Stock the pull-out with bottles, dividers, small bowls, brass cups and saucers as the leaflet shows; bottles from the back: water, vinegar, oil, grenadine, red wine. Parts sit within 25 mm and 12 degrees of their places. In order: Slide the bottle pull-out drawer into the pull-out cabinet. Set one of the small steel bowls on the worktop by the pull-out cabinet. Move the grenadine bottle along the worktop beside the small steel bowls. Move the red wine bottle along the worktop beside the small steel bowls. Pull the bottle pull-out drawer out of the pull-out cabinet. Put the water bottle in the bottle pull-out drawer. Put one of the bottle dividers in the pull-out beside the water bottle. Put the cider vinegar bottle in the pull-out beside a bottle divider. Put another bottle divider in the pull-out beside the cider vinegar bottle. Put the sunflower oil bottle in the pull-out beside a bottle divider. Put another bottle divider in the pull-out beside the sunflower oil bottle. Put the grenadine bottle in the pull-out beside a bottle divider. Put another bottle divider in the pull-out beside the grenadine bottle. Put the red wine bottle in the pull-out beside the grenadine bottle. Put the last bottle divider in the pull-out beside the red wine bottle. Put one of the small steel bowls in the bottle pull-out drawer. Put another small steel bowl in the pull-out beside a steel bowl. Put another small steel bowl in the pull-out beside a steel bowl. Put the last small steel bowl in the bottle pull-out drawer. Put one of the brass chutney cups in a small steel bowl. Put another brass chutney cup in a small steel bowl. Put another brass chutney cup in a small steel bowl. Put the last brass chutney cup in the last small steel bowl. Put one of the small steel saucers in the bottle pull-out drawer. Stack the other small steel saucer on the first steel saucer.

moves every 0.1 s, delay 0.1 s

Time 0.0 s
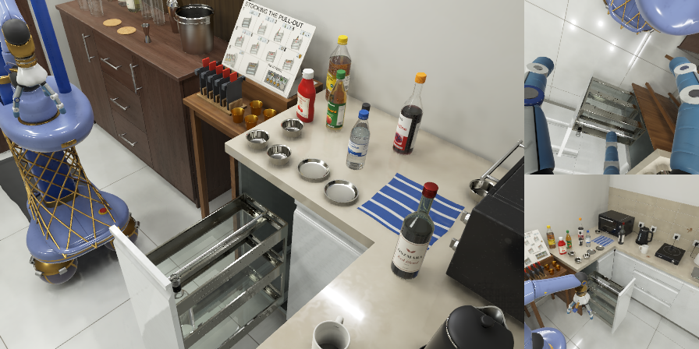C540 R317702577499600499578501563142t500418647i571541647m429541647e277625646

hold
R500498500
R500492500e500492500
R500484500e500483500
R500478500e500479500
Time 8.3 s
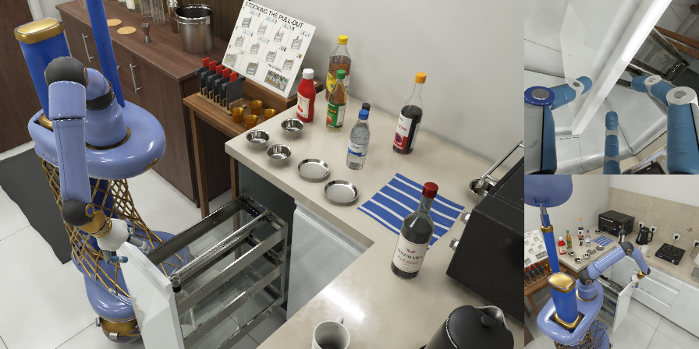C540 R407752466530591530565458563055t500464647i531518646m469518646e381635501

R502505503
R505511506
R508518508
R509523508t500503500i498499500m502499500
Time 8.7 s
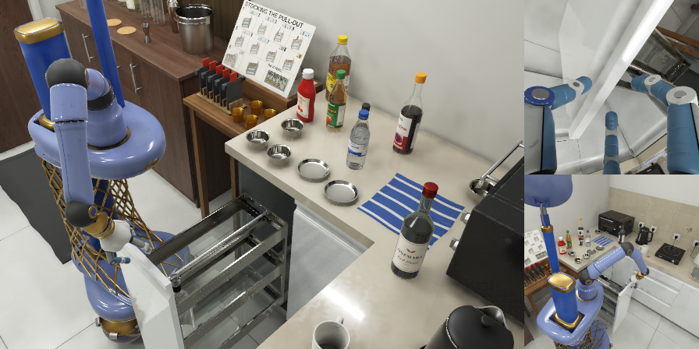C540 R408756467530591530565458563055t500464647i531518646m469518646e382636500

R506523505t500508500i493496500m507496500
R502519502t500512500i490494500m510494500
R500511500t500512500i490494500m510494500
Ri490494500m510494500
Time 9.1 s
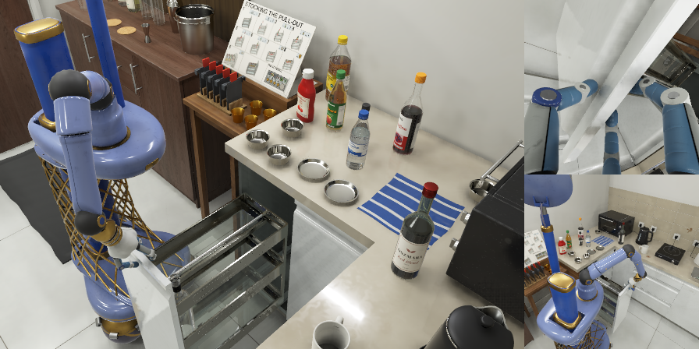C540 R410765469530591530565458563034t500476647i522513647m478513647e383642496

Rt500504498i495497498m505497498
Rt500508496i491495495m509495495
Rt500512494i487492492m513492492
Rt500512495i487492493m513492493
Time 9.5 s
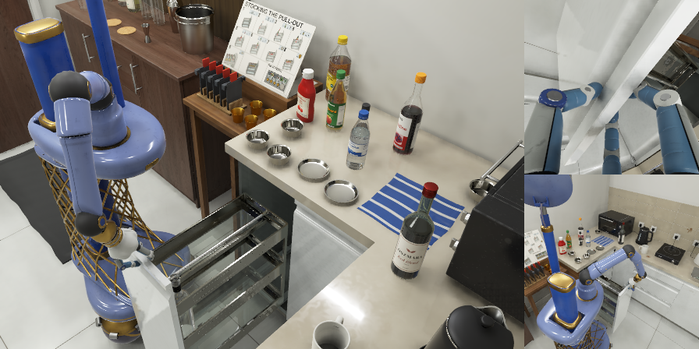C540 R410765469530591530565458563021t500479646i515510644m485510644e383642496

R500499500t500512495i490493495m510493495
R501498502
R505498506
R512497512
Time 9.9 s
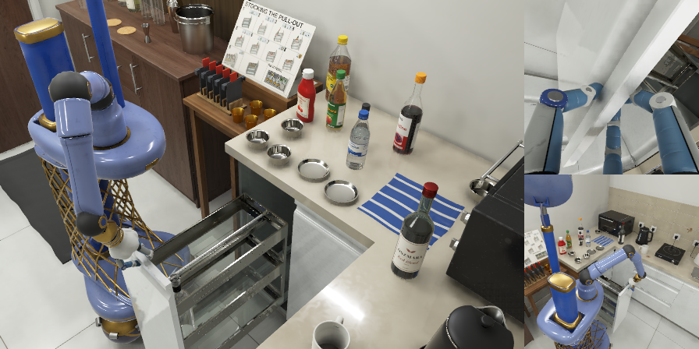C540 R411766470530591530565458563012t500480646i508508642m492508642e383642496

R519497519i497496498m503496498
R527497528e515490510
R533497534e519489513
R538497538500500500500e520488514
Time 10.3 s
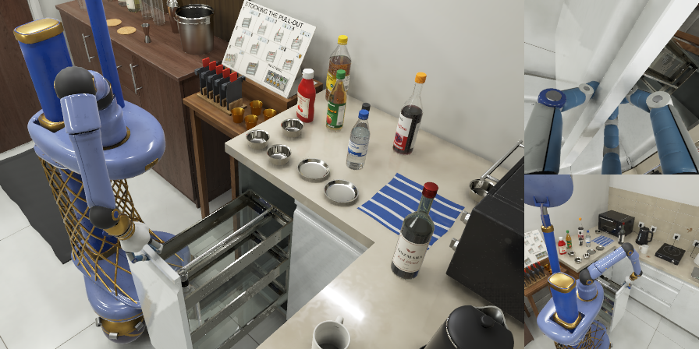C540 R419766478530591530565458563009t500477647i507503640m493503641e386640499

R540497541t500515494e521489515
R541496542
R541496542
R540496542
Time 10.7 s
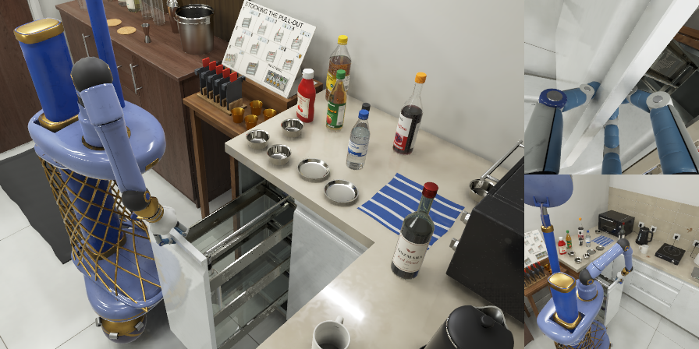C540 R436766494531591529565458563009t500478647i507504641m493504641e395637504

R540496542
R540496542
R540496543e527496520
R540496543
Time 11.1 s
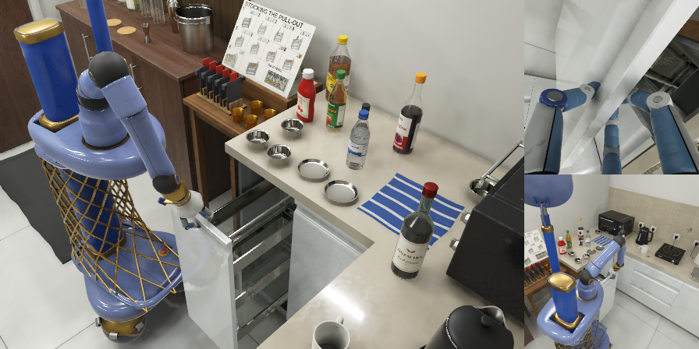C540 R454766511531591529565458563009t500478647i506504641m493504641e404636509

R539496543
R539496543
R539496542
R538496541
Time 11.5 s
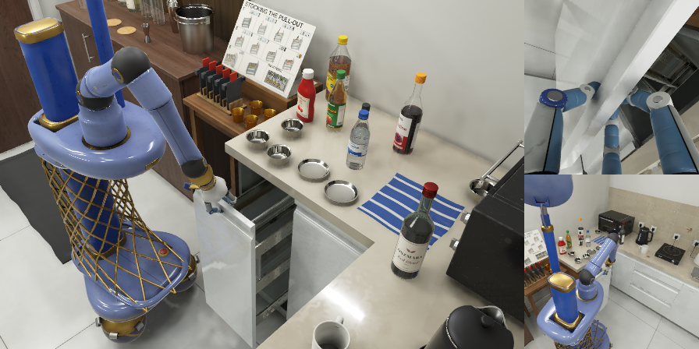C540 R471766527531590530565457563009t500478647i506504641m493504641e416636518

R536496540
R532496536e524502531
R528496531
R521496524
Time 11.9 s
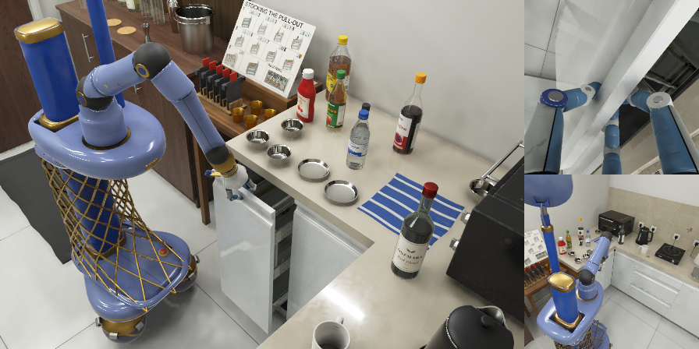C540 R486766542531590530565457563008t500479646i506505641m493505641e427638528

R515496518
R509496512
R504496507
R501496504
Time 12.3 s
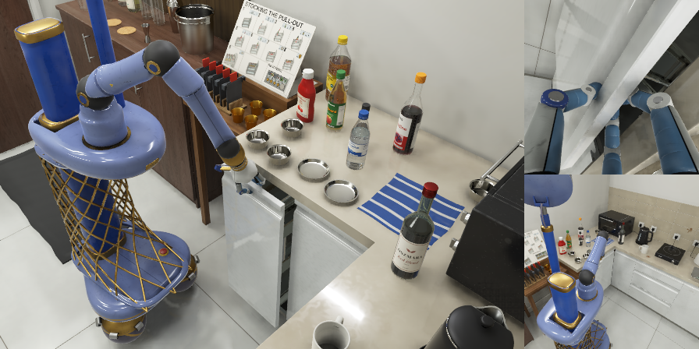C540 R493766549531590530565457563009t500480646i506506641m493505642e432640535

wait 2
Rt500510496i501499500m500499499
Rt500501498i510503503m492504502
Rt500491500i519509505m483509505
Rt500488500i520510505m481510505
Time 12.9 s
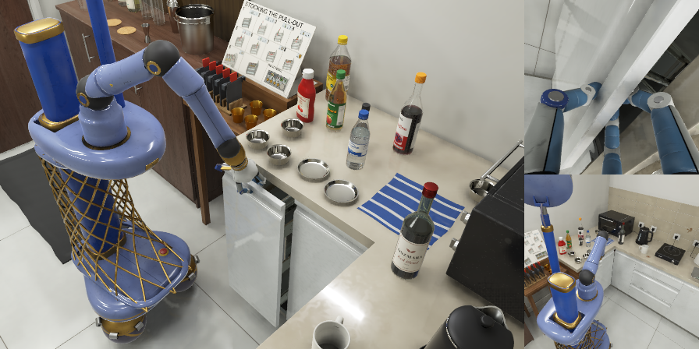C540 R493766549531590530564457563017t500477647i511507643m488507643e432639535

Rt500490500
Ri507504501m493504501
Rt500499500
hold
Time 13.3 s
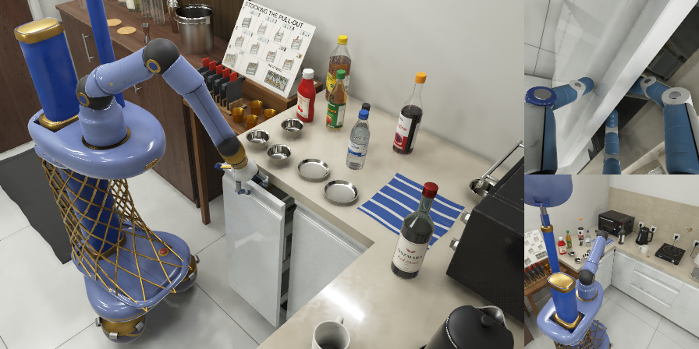C540 R493765549531590529565457563050t500466647i528516647m472516647e432639536

hold
Rt500501500
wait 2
R500495499
R499490499
R496481498
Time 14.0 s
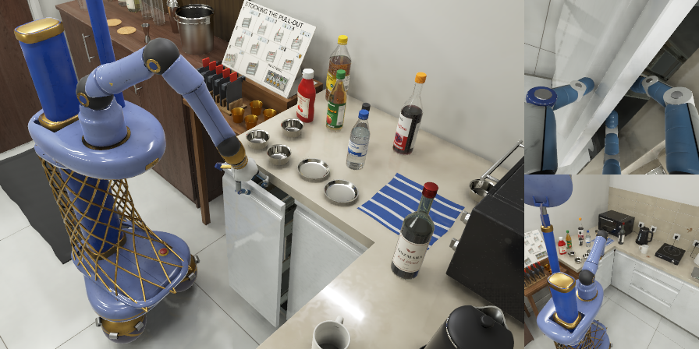C540 R493764549531591529565458563049t500467647i529516647m472516647e432638536

R493473495498499500500i497499500m503498500
R488467490495497501500i495497500m505497500
R482463487493495501500
R476462482491494501500i495497500m505497500
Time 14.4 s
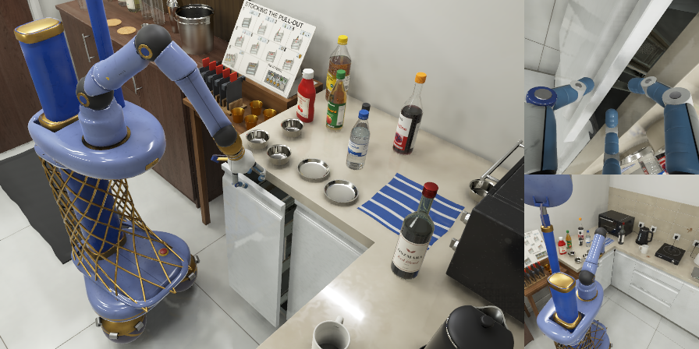C540 R489751546530592526563461567045t500467647i525515647m475515647e423625543

R471463479489492501500t500502499i498499499m502499499
R469464477487491502500t500507498i493496497m507496497
R468465477486491503500t500505500i498499500m501499500
R468465477486491503500m500500501
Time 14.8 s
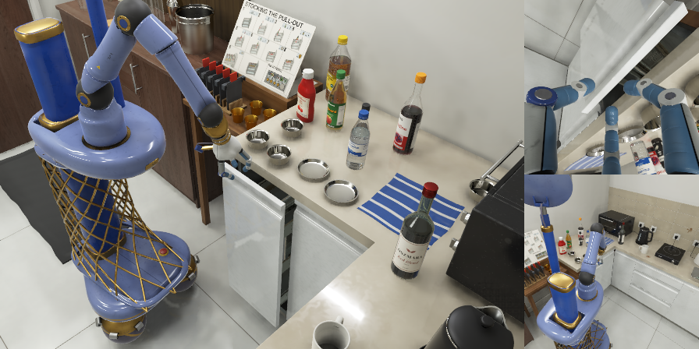C540 R476735537526596513555474580033t500471645i520512645m480511645e409612552

R468466477487491504500t500502501
R469471474486491504500t500500501m501500500
R471477472485491505500t500505498i493496497m508496497
R474485468484492506500t500502500i500499500m500500501
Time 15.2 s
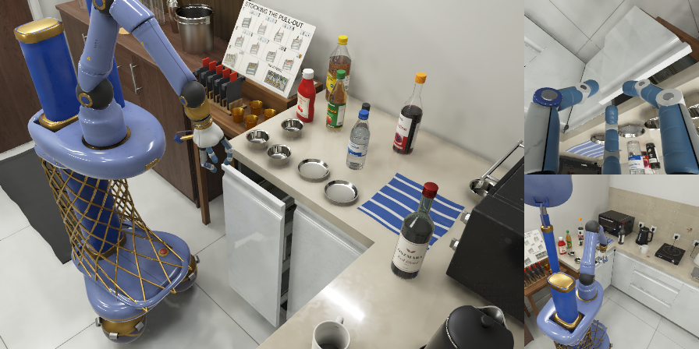C540 R463723527522597498545491589033t500473647i521512646m479512646e398606557

R477493464484492506500t500504499i497498499m503498499
R479499462483492507500t500500501i503502501m496502501
R479502460483493508500
R482504459483493508500i503502501e512504504
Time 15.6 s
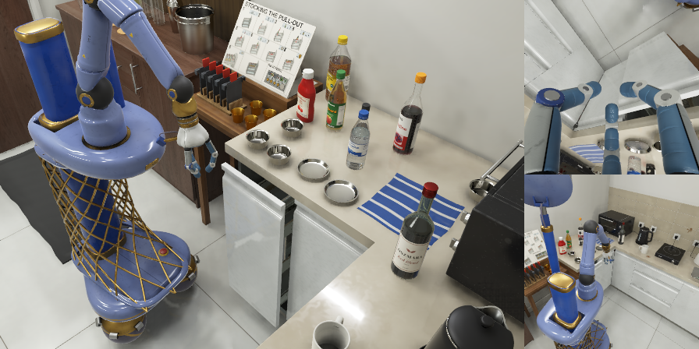C540 R451719510515596475532519593028t500476646i519511646m481511646e393604560

R484507457484493507500e519506503
R488509455486492507500
R493511452488492508500
R497514449489492508500
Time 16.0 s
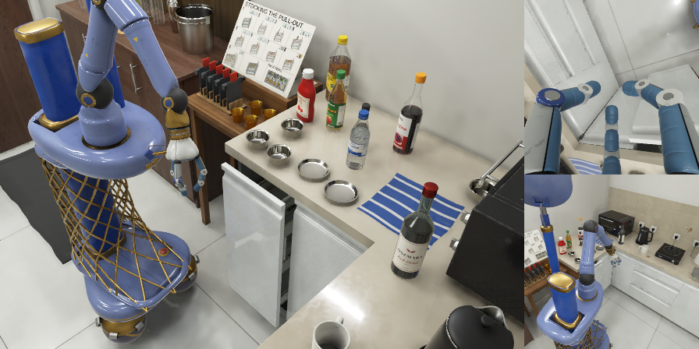C540 R445721493509591459520539590032t500476647i521512646m479512646e400606559

R499515449490492507500
R499514451491492507500
R499513456492492506500
R499510465493494505500
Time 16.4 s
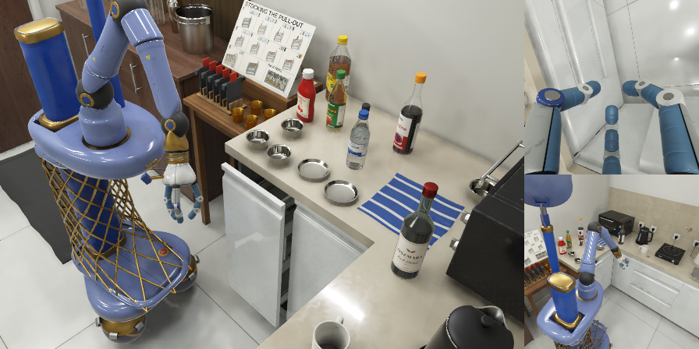C540 R443727471504585448504552586032t500476647i521512646m479512646e413614552

R499507476495496504500
R500504487
hold
hold
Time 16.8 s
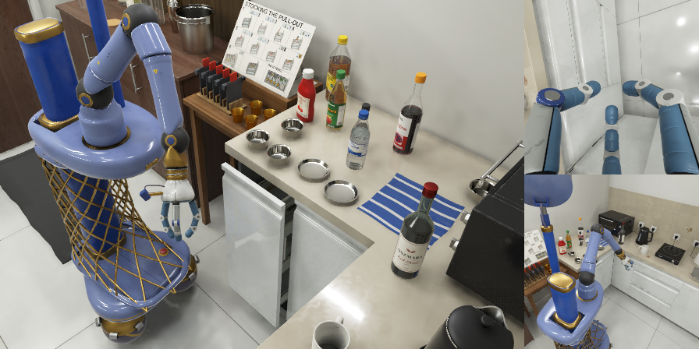C540 R443731460503582443496557582032t500476647i521512646m479512646e419620547

hold
B501499501
B504497505
B507493510
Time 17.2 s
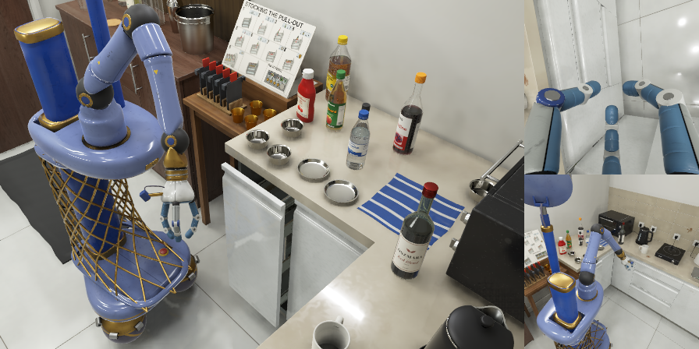C540 R443731460503582443496557582032t500476647i521512646m479512646e419620547

B511489516
B515486521
B518483526
B522479532
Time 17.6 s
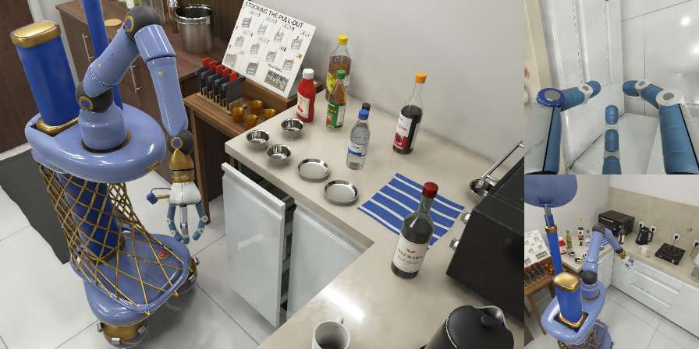C540 R449731458506582443492557582032t500476647i521512646m479512646e422620544

B525476537
B529473541
B532470545
B535468549
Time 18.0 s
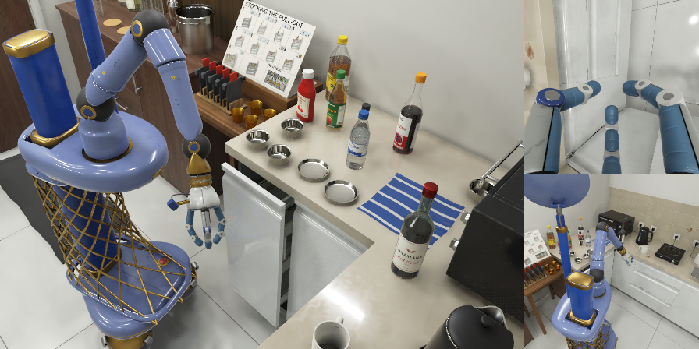C540 R465731454512582444483557580032t500476647i521512646m479512646e428620536

B537466552
B540463556
B542461559
B544460561
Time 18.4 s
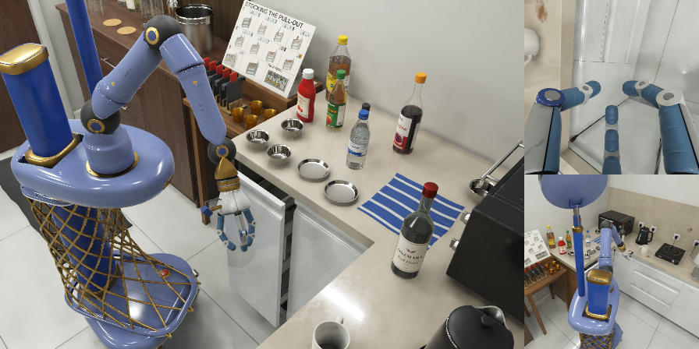C540 R491731451522582447469557576032t500476647i521512646m479512646e442620524

B546459563
B547458565
B548458566
B548457567
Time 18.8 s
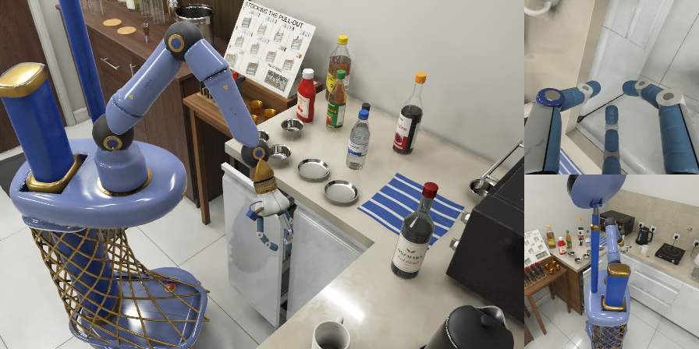C540 R520731453532582452454557568032t500476647i521512646m479512646e457620515

B548457567
B549457567
B548457566
B547458565
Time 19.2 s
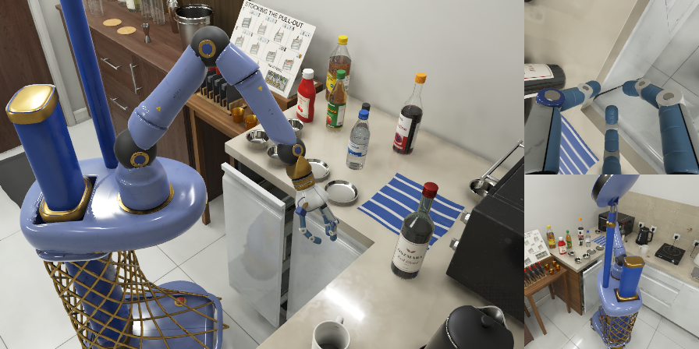C540 R545731460540582459443557559032t500476647i521512646m479512646e471620510

B546459564
B545460562
B543461559
B540463556
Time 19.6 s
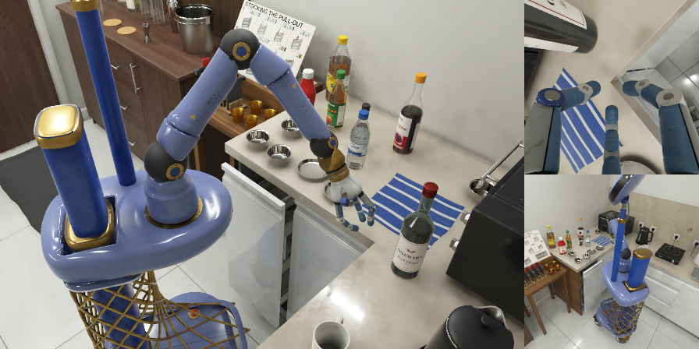C540 R571731473547582467432557547032t500476647i521512646m479512646e488620508

B538466553
B536468550
B533470546
B529472542
